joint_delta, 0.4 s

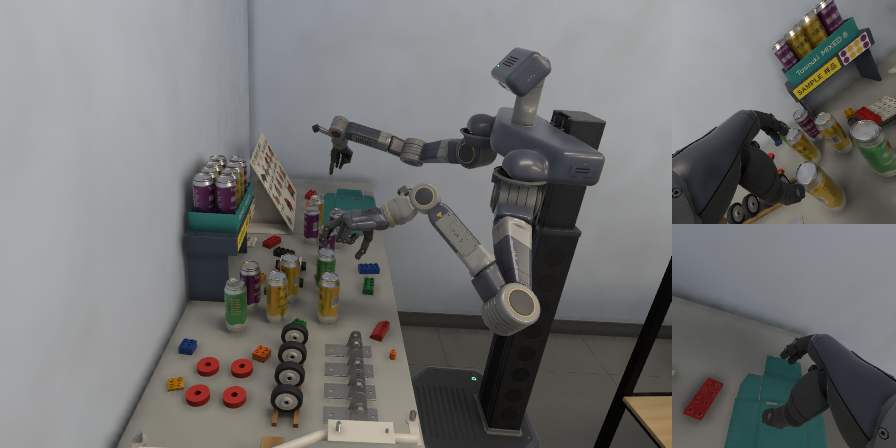R joints 51 76 -61 48 21 -97 95, 546 -597 953, 13 -4 -99, -30 -95 0, 75, tips 15 2 125, 24 92 126, 7 92 125, -10 40 66, -22 39 60. L joints 74 60 -69 125 39 -74 35, 491 270 1032, 37 0 -93, -93 0 -37, 73, tips 15 -3 124, 24 -91 125, 6 -91 125, -10 -40 66, -21 -39 59. Torso joints 551. Base. Camera 493 1303 1568, 2 -91 -42, -100 -5 6

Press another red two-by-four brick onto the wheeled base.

R510498501519500491501499t500500500i500500500m500500500r500500501l500500500 L509499502511505497499499t500501500i500500500m500500500r500500500l500500500 B567487525
